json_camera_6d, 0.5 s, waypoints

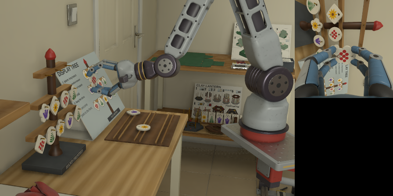R -176 -60 1324, -96 17 24, -23 -93 -28, 36, tips 19 -26 146, 18 26 146, -18 25 146, -18 -26 146. Base. Camera 614, 2 -95 -30
{"arm": {"position": [-0.176, -0.060, 1.324], "rotation": [-0.178, 0.323, -0.930, -0.232, -0.932, -0.279], "gripper": 0.036, "thumb": [0.019, -0.026, 0.146], "index": [0.018, 0.026, 0.146], "middle": [-0.018, 0.025, 0.146], "ring": [-0.018, -0.026, 0.146]}, "base": [0.000, 0.000, 0.000]}

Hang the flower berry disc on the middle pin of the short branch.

{"arm": {"position": [-0.226, -0.083, 1.267], "rotation": [-0.230, 0.287, -0.930, 0.033, -0.952, -0.303], "gripper": 0.021, "thumb": [0.019, -0.018, 0.144], "index": [0.018, 0.014, 0.143], "middle": [-0.018, 0.013, 0.143], "ring": [-0.018, -0.013, 0.143]}, "base": [0.000, 0.000, 0.000]}
